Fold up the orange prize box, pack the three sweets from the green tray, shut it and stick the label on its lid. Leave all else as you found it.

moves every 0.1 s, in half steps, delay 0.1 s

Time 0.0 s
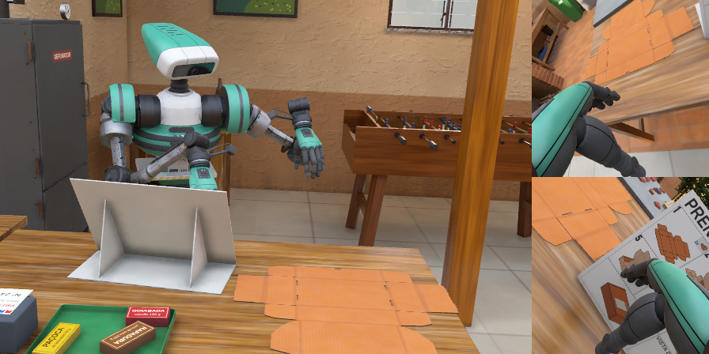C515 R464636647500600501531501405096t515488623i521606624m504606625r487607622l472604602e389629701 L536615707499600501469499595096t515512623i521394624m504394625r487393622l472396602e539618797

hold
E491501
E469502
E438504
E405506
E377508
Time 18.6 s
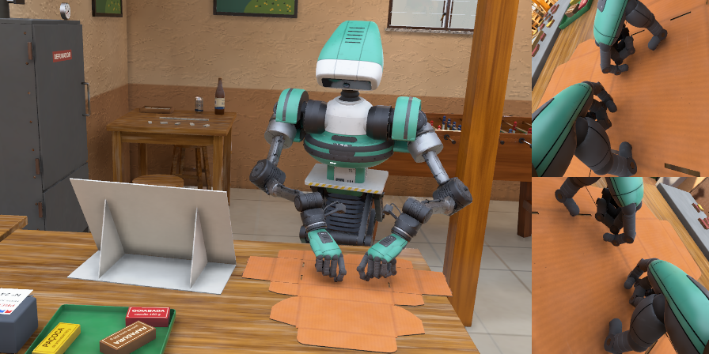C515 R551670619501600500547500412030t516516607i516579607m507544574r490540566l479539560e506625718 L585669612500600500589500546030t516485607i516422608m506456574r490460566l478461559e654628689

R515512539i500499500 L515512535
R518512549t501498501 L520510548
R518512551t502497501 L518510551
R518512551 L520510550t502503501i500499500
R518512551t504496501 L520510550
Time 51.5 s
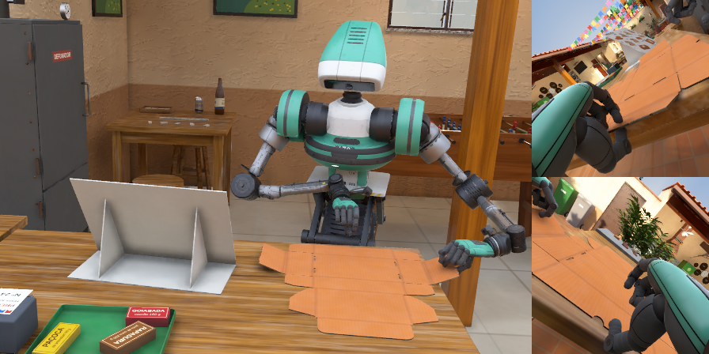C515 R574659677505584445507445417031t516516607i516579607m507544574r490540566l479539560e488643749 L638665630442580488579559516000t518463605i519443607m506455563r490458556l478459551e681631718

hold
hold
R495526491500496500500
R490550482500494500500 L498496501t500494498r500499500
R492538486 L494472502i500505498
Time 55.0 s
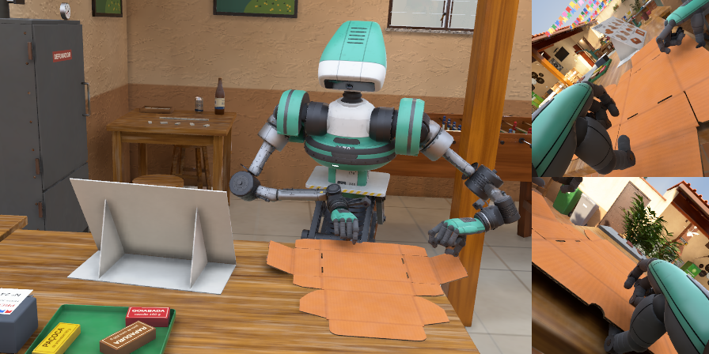C515 R573665665506584447509446416031t516515607i516579607m507544574r490540566l479539560e487641744 L628652631459591492590542515019t517477607i517429608m506457574r490459563l479462557e688622717

L399506505503508468500t500502500i500498500r500500502
L399506505503508468500t499504500i499496500r500500502l500499501
L401506502503506468500
L402514502503506468500r500501501
L409526502502506472500
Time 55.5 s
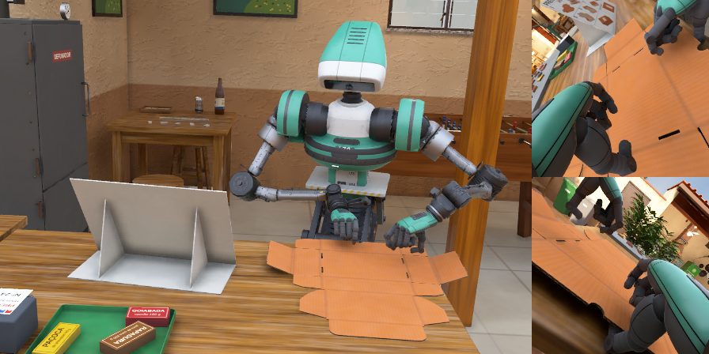C515 R572665665506584447509446416030t516516607i516579607m507544574r490540566l479539560e487642744 L603655632489599499599511510027t516483607i516424608m506457574r490459565l479461559e684618700

Rt500499500 L442550501501504483500
L477570501500500494500
L498566501
L500546500
L500524500
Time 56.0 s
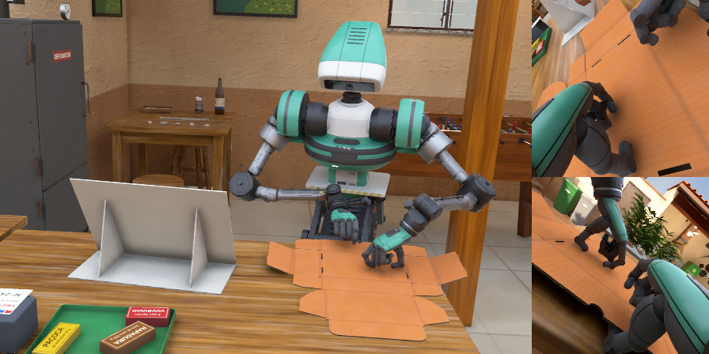C515 R572665665506584447509446416031t516515607i516579607m507544574r490540566l479539560e487642744 L593669633500600500600500508028t516483607i516424607m506457574r490460566l479461559e673625692

Rt499501499
hold
hold
R504496484511496503500
R510486470525494505500 Li500499500
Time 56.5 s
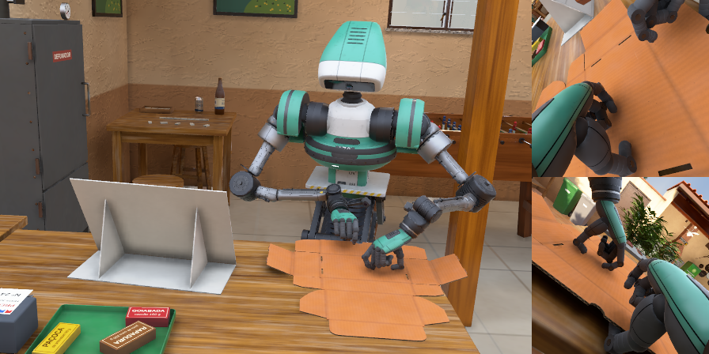C515 R573665665506585448510448415031t516515608i516579607m507544574r490540566l479539560e487642744 L593670633500600499600500508028t516483606i516424607m506457574r490460566l479461559e673625693

R510472462530496504500t500501498 Li500499501
R503464462535498504500
R502466458537500506500e526476432
R502472451537500506500e529474429 Lt503501500
R500480444535500504500t501502498
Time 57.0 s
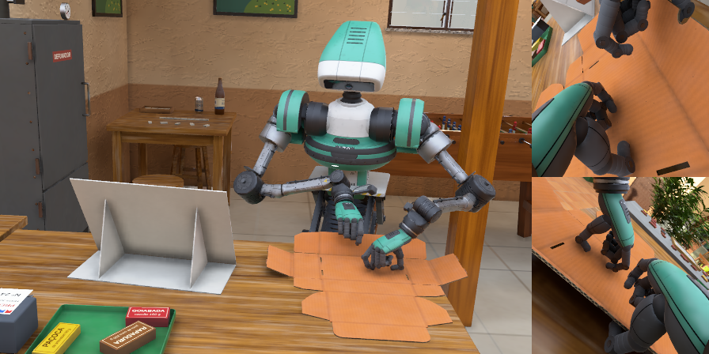C515 R573660657503597477514477404032t515515607i516579607m507544574r490540566l479539560e492638730 L593670632500600499600500508028t514482606i516423607m506457574r490460566l479461559e673625693

R499490440530500504500 Lt503501501
R499496440517500501500
R498504444 Lt503502501i500499502
R498516451
R497524455t500501499
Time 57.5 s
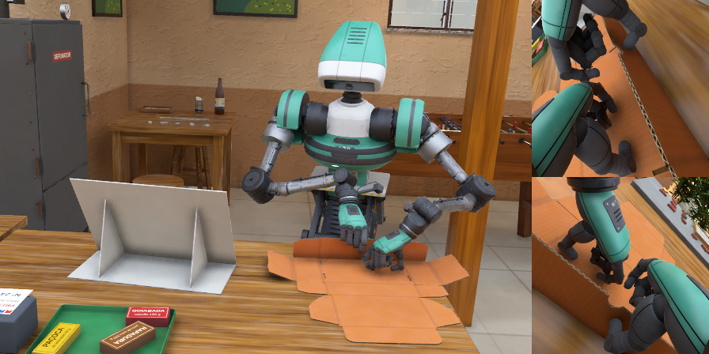C515 R573659643501600494514494401030t516516607i516579607m507544574r490540566l479539560e500633718 L593670632500600499600500508028t516483607i516423607m506457574r490460566l479461559e673625693

R498520471
R498508492i500497500
R500490521t499503500r500500499l500500499 Lt501501500
R500478544t500505499i501496499m500500497r500500497l500500498
R502480562496500499500l500500497e475506522
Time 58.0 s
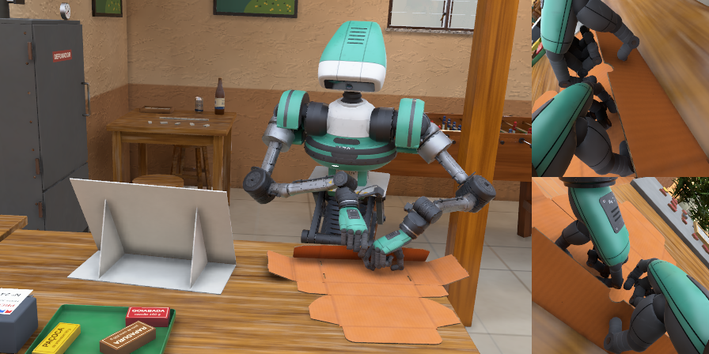C515 R573660642501600494514494401028t516517607i516576608m507544574r490540566l479539559e501633717 L593670632500600500600500508028t517483607i516423608m506457574r490460566l479461559e673625693

R502488570489500499500t500505499i500497499m500500497r500500497
R503504574483500499500t500504500i500497500m500500497r500500497l501500497
R505514572479500498500t500504500i500496500m500500497r500500497
R503512545485498498500t500504499i500496499m500500497r500500497l501501498 Lt500501500i499498501
Rt501504499i501496499m500500497r500500497l500500498
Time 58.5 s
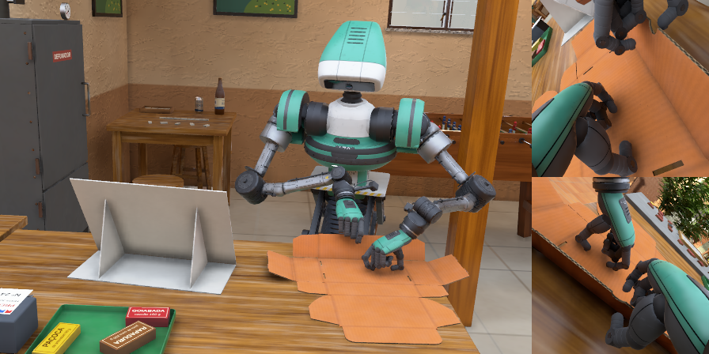C515 R573659660503598480514480403019t516524606i517571607m507544569r490540561l479539555e494637728 L593670632499600500600501508028t517483607i516424608m506457574r490460566l479461559e673625693

Rt501504499i501496499m500500497l500500498
Rt501504500m500500497r500501498l500500498
R502500499500502500500t500497501i499501502m500500508r500501507l500500506 L502502501
R515500500489504499500i499502502m500499508 L502464501
R527500498480508497500t500497501m500500508 L506420498501498502500t500498500i500501501
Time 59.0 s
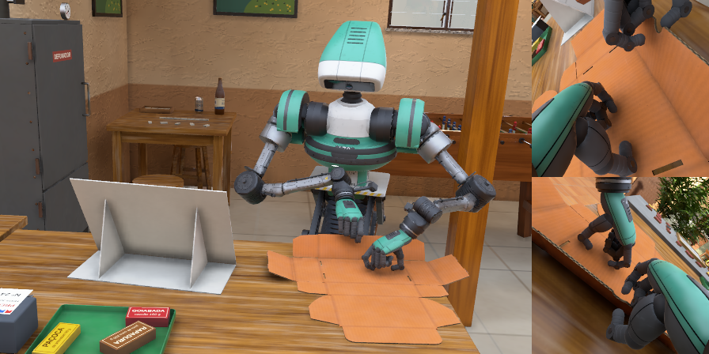C515 R574660660503597478513478403014t517527606i517568607m507543570r491540562l479539556e493638730 L593670633500600500600500508029t517484607i516422608m506457574r490460566l479461559e673625693

R535500500476510497500t500502500i500498500m500500502r499500501l500500501 L524408489502488508500i501503499
R542502500474510497500t501505499i501495499m500500497r499500497l500500498 L542426481506478515500t500495499i501506498m500500497r500500497l500500498
R556504498480506497500t500501500i500498500m499500500r499500500l500500501e547514490 L551450476508472519500t500496500i500502499m500500501r500500501l500500501
R566506497487504500500m500500501r500500501l500500501e556510484 L553472474508470521500t500499500i500501500m500500501r500500501l500500501
R545504497t500502500i500498500m500501500r500500501l501500500 L554484471508470521500t500498500i500503500m499500500r500499500l501500500
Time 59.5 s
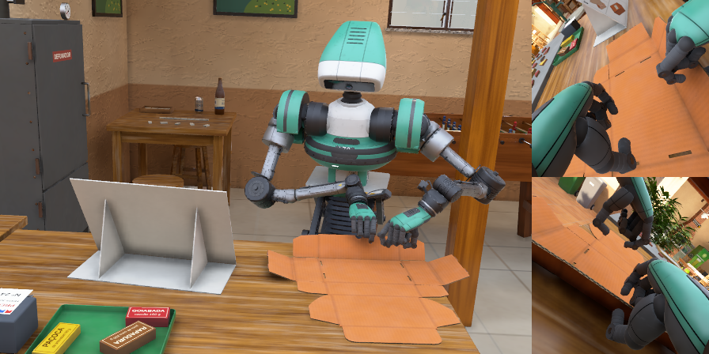C515 R586660659503591459506459409012t517528606i517566607m506543573r490540565l479539559e502642730 L601650628488599503596511526023t516479606i516426607m506457573r490460565l479461559e680619695

Rt500504499i500496499m500500497r500500497l501500497 L555486473506470521500i500505500m500500501r500500501l501500500
Rt501506498i501494498r500500497 L553486476506468521500t500497500
Rt501504499m500500497r500500497l501500497 L551486474508468521500t501496500i501505500m500500501r500500501
Rt501505499i501496499m500500497r500500497l501500498 L553488474508470521500i501504500
R500500500t500502500i500499500m500500497l500500498 L553488474506470521500i501505500
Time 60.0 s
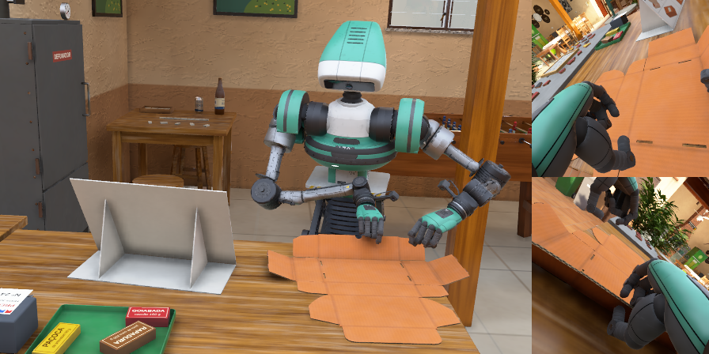C515 R590660659502591458505458410005t518533605i518561606m506543570r490540562l479539556e507643729 L615646621467594502580527553016t517476606i517432607m506457575r490460566l479461560e688615704

Rt500503500i500498500m500500497r500500497l500500498 L550490473508470521500t500498500
Rt500503499m500500497r500501497l500500498 L546494472511472522500t500497500i500504500
Rt500506498i500496499m500500497l500501498 L540500472513476523500t500497500
Rt500506498i500496499m500500497r500501498l500501498 L533504471516478525500t500496500
Rt500506498i500496499m500500497r500501498 L529508471518480526500t500496500
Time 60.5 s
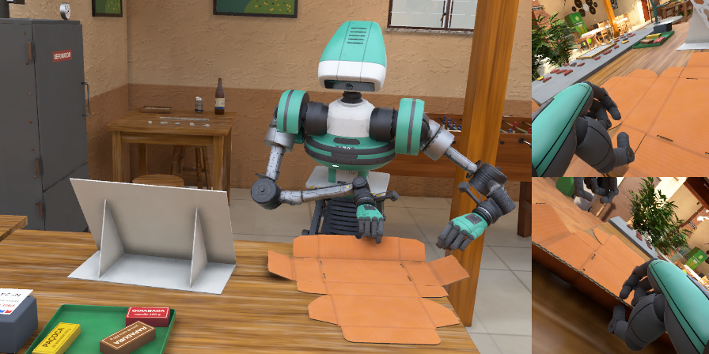C515 R590661659502591458505458410002t518534605i519558605m506544566r490541558l478540553e507643729 L627644613447585500557535574009t517471606i518437608m506457574r490460566l479461560e688619710

Rt500506498i500497500m500500497l500501499 L527512471518480526500t500500499i500502499
Rt500506498i500497500m500501498r500501499l500501499 L523516472518482526500t501498499i501504499m500500498r500500498l500500498
R501496502501500498500t500505498r500501499l500501499 L521516471521484527500t500497500i500503500m500499500r500500499l499500500
R498484513510498493500i501497499 L517518472521486527500i500502501
R493470525521494486500t501505498i501496499r499501499 L515518473521486527500t500501500m500500501r500500501l500500501
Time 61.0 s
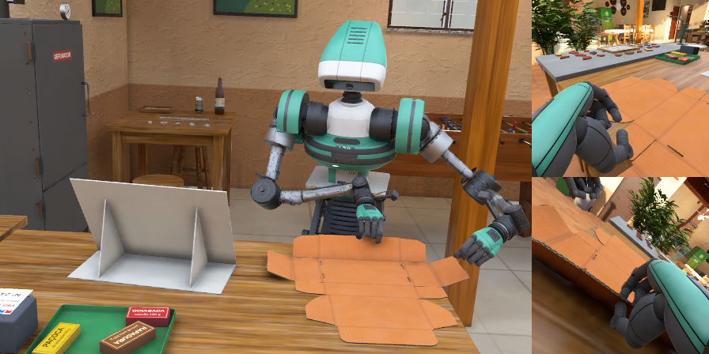C515 R590660659503591459505459409000t518539605i519555606m506545563r490542556l478541551e507643729 L634647606427568503534532588004t518467606i518440607m506457573r490460565l479461559e683624708

R491454526523492481500 L517518472521486527500t500498499i500503499m500500499r500500499l501500499
R487442519523492481500i500495498 L517520472521486527500t500497500i500503500m500500501r500500501l501500500
R482428503520494477500t500505498e486488488 L516520470521486527500m500500501
R478416490516494476500e486484479 L516520470521486527500t500497501i500504501m500500501l500500501
R475412480514494477500e491484478 L515520473521486527500t500497500i501505500
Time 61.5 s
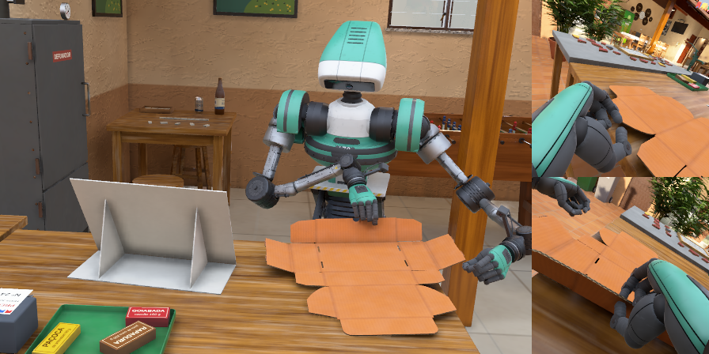C515 R587645664523595478505477403000t518539605i519554606m506545562r489543556l478542551e503642729 L638651598411545504515521597000t517464606i518443608m506457574r490460566l479461559e676629702

R475412478512496476500t500506497i501494497e498486478 L513518475520486525500i501505499
R475412480512496476500e496480472 L508510485513490515500t500497500i501504499
R478418482510494478500e481468464 Lt500497500
R486448489506496486500e479472473 Lt500496500
Re489488491 Lt500498500
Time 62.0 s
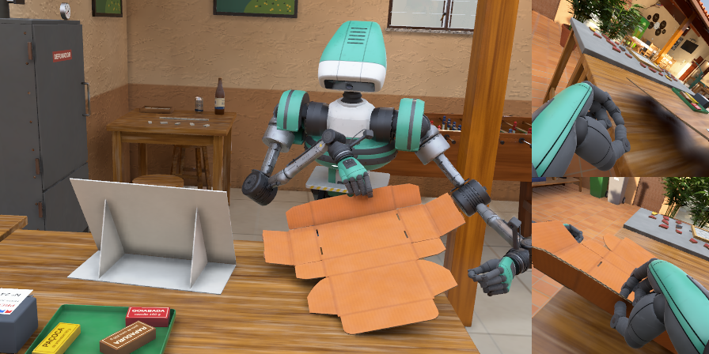C515 R581622659544589489506485401000t518540606i519554607m506546562r489543556l478542551e500636721 L640654594405531500504511599000t517461607i519448608m506457574r490460566l479461560e672630698

R500498500 Lt500498498i500503498m500500499r500500499l500500499
Lm500500497r500500497l500500498
L494500500501500502500l500500497
L458504494507500508500m500500497r500500497
L419508488514498512500m500500497r500500497l501499498
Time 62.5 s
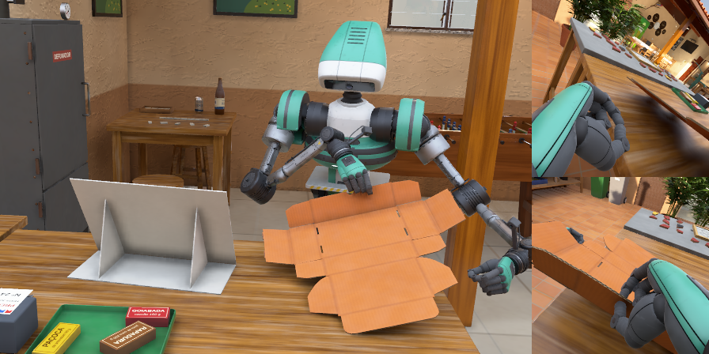C515 R581621659544589490506486401000t518540606i519554607m506546562r489543556l478542551e499634720 L639654593405530500504510599000t517460606i519449607m506457572r490460564l479461557e672631698

L401506490514500511500r500499498l500499498
L398502493511504507500m500500498e471512488
R500500500 L398500495508506506500r500499499e472508483
R502504501501500502500 L398498495505508503500e467506479
R517526509505500509500 L398498495502508501500e462506476
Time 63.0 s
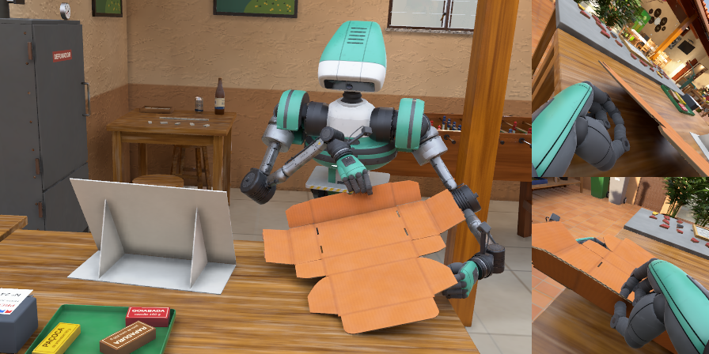C515 R581621659544589490506486401000t518540606i519554607m506546562r489543556l478542551e499634720 L611656591403521507507500600000t517460606i519449607m506456569r490459561l478460555e664634695

R533550519508502514500 L405498495502510501500e461504474
R538564524508502519500 L440500495496512499500
R537566525506502521500 L480498496488514495500
R530568524502502520500 L499496496486514494500
R524572524497502520500 L499496496486514496500
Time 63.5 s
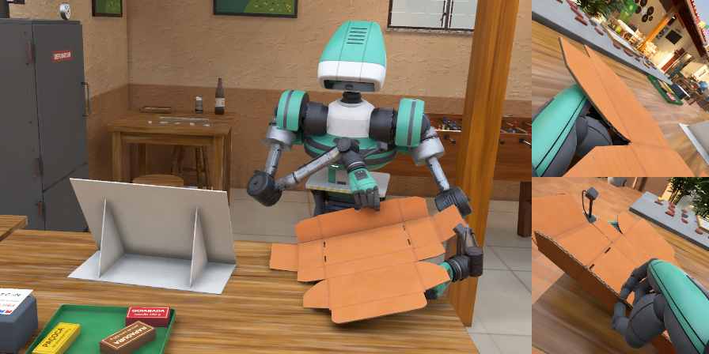C515 R589636664530595495506493400000t518538606i519554607m506545562r489543556l478542551e504636719 L595656590404523516518504598000t517460606i519449607m506457568r490459561l478460555e655635688

R519574522495502518500 L498498499491510497500
R516574518493502519500e505508509 L500498500
R513576517491500519500e505506509
R510572514492500517500e505508511 L502498499t500499499
R507546508497500509500
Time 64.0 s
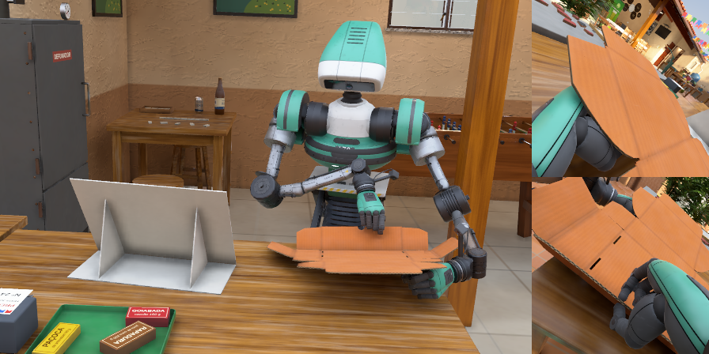C515 R593657669512599488506487401000t518537607i519554606m506546562r489543556l478542551e507639722 L595655589406526521523509597000t517460606i519449607m506457568r490459561l478460555e652632685

hold
L500500500500500500500
hold
Ri501495499
Rt500506501i500498504m500498504r500500501
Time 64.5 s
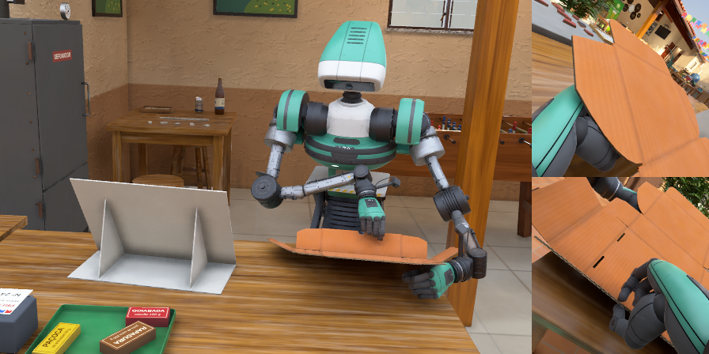C515 R593661669510599486506486401000t518536607i519554605m506546562r489543556l478542551e507640723 L595655589406526521523509597000t517461606i519449607m506457568r490459561l478460555e652632685

Rt500494511i498516517m500496520r501495511l502497504
Rt496471518i499538521m498515550r500501541l503493524
Rt497459513i501546513m498547556r497539564l500511549
Rt498460504i504533502m497564540r494565553l494550551
Rt500477498m500549514r497556526l491569527
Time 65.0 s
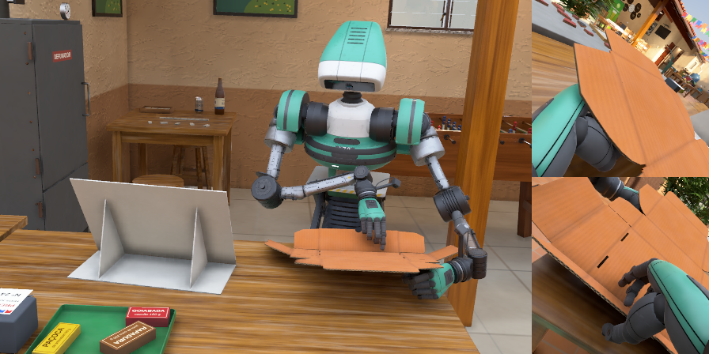C515 R593661669509599487506486401063t515505625i518595626m504569619r487555612l479539589e507640723 L595656589406526521523509597000t517461606i519449607m506457568r490459561l478460555e652632685

Rt500489498i502506499m500521502r502529502l494549505
Ri501504499m500507500r502513498l498523494
Rm500503500r501509498l500508496
Ri500501500
hold
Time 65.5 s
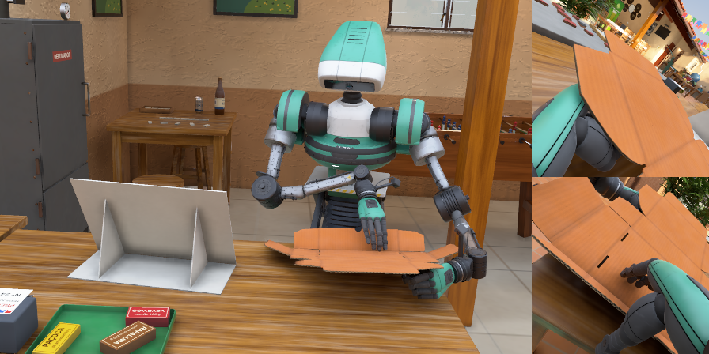C515 R593661669509599487506486401096t515488623i521606624m504606626r487605622l472603603e507640723 L595655589406526520523509597000t517461606i519449607m506457568r490459561l478460555e652632685

R500492500
R498454501503494495500
R498414499507488488500
R494398495508484485500e492478473
R491402490507482488500
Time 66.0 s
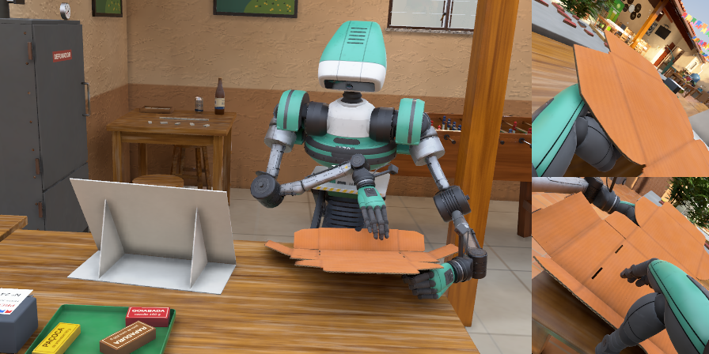C515 R593648669516598491511489401096t515488623i521605625m504606625r487607621l472605602e507638721 L595655589406526520523509597000t517461606i519449607m506457568r490459561l478460555e652632685

R476434474501474496500
R462468455494468502500
R452490443491466505500
R451496441491466505500
R452500443491466505500
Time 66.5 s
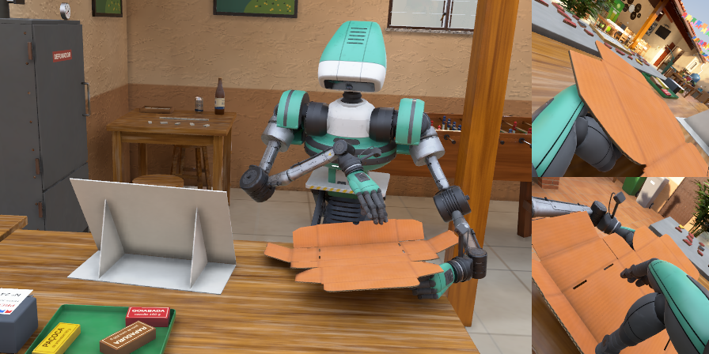C515 R585636659519598494537487408096t515488623i521605625m504606625r487607621l472605602e498631717 L595655589406526520523509597000t517461606i519449607m506457568r490459561l478460555e652632685

R453502447489466505500
R453506460491466505500
R453510476492464502500
R456514492491464498500
R457516502493466498500
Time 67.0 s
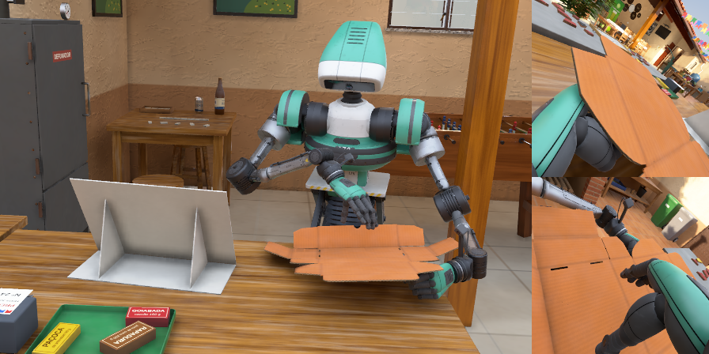C515 R572638648519598492566481427096t515488623i521605625m504606625r487607621l472605602e486626718 L595655589406526520523509597000t517461606i519449607m506457568r490459561l478460555e652632685

R458518506493466498500
R458520506493464498500
R458520506495464497500
R458518506495464497500
R458518506495464497500
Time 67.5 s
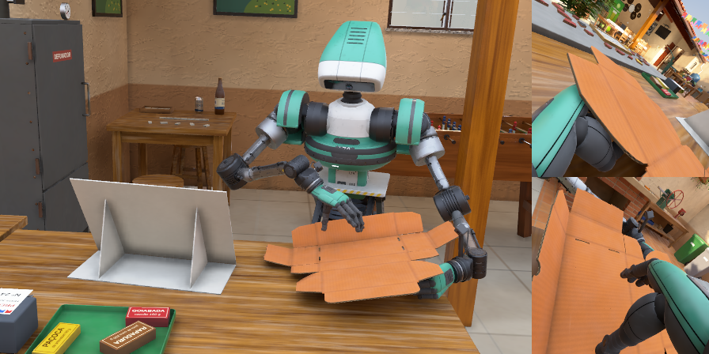C515 R561643649524597493585475454096t515488623i521605625m504606625r487607621l472605602e478624725 L595655589406526521523509597000t517461606i519449607m506457568r490459561l478460555e652632685

R458518506493464498500
R459518508493464498500
R461518508495466497500
R476510503498478499500
hold
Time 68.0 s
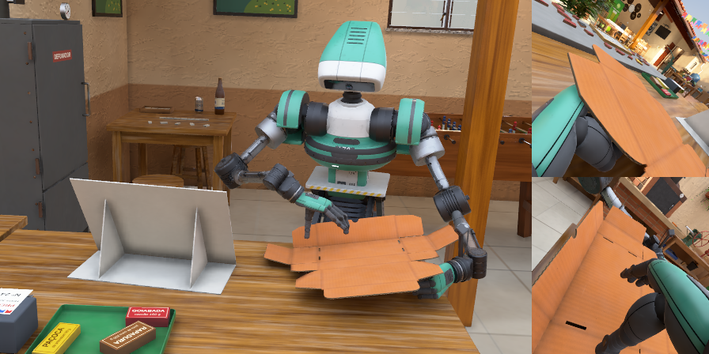C515 R550647651529596496594471484096t515488623i521605625m504606625r487607621l472605602e476624727 L595655589406526520523509597000t517461606i519449607m506457568r490459561l478460555e652632685

R501500502
Lt501498499
hold
hold
hold
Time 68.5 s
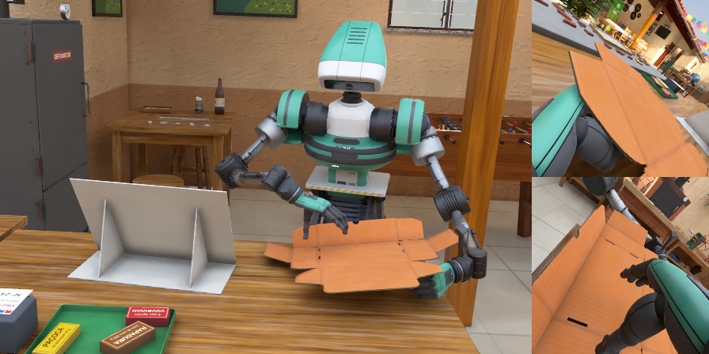C515 R550648651529596496595471485096t515488623i521605625m504606625r487607621l472605602e476623727 L595655589406526520523509597000t518461606i519449607m506457568r490459561l478460555e652632685

hold
hold
hold
Rt517510503i501506497m500503500r500501500
Rt548539497i502517492m500516497r499508498l499501499
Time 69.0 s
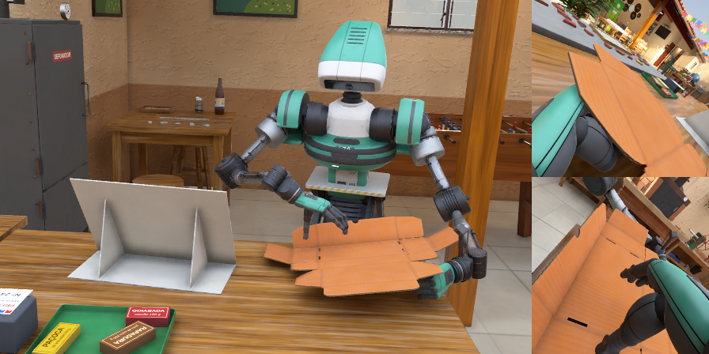C515 R550648651529596496595471485096t515488623i521605625m504606625r487607621l472605602e476623727 L595655589406526521523509597000t518461606i519449607m506457568r490459561l478460555e652632685

Rt560569479i504532480m500530490r498516494l496503498
Rt539588459i505534474m500538481r496529484l492510492
Rt500580455i504522481m501526484r496526482l489517485
Rt482551470i502510489m501514489r497520484
Rt481524486m500507493r499511490
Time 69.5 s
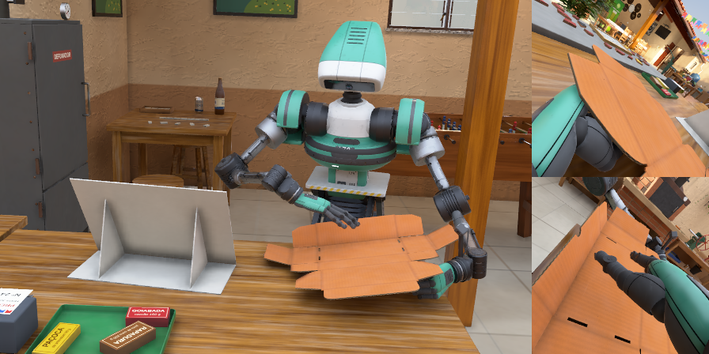C515 R550648651529596496595471485040t573588583i526639602m504647608r483637605l464614595e476623727 L595655589406526521523509597000t518461606i519449607m506457568r490459561l478460555e652632685

Rt489509496
R500506500t493504498m500504497l499501498
R499538504499498498500r500501499l499504495
R498572509499494496500r499501498l499504495
R498588509499494496500m500500499
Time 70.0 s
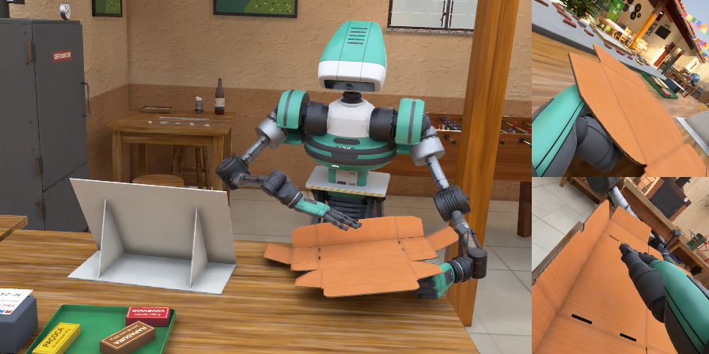C515 R550653652530595496595470487028t556604574i526640601m504654602r483646597l461620589e477625728 L595655589406526521523509597000t518461606i519449607m506457568r490459561l478460555e652632685

R500590506499494496500m500501498e514522512
R499590504r500501498
R499588502499498498500m500501498 Li500501499
R500574500r500502498
R500562500m500499500
